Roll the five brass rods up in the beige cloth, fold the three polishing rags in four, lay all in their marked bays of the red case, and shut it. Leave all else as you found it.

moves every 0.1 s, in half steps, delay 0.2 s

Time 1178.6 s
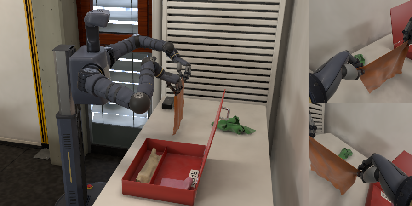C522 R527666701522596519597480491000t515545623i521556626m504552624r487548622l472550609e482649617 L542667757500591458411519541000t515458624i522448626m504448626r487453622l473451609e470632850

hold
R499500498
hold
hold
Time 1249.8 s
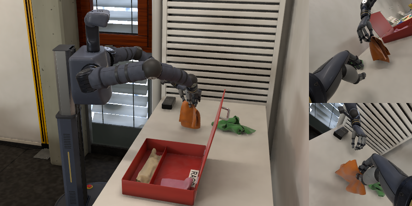C522 R551696726503600508529491595000t516538624i520553625m504552625r488548622l473588610e495618646 L550710771522581445454558567018t515470624i521437626m504437625r488436622l472434609e469652850

hold
hold
hold
hold
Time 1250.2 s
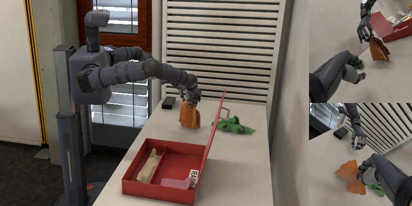C522 R551696726503600508529491595000t516538624i520553625m504552625r488548622l473588610e495618646 L550710771522581445454558567018t515470624i521437626m504437625r488436622l472434609e469652850

R498506497502500499500
R497514490505500497500
R495522487508500498500
R495528482510500497500
R493528479510500497500
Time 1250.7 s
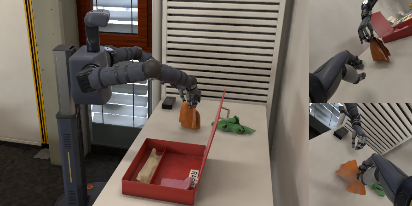C522 R551697726504599510529489595000t516538624i520553625m504552625r488548622l473588610e495620644 L550710772522581445454558567018t515470624i521437626m504437625r488436622l472434609e469652850

R492526477510500497500
R492522477511500496500
R493522476511500499500
R492520474511500499500
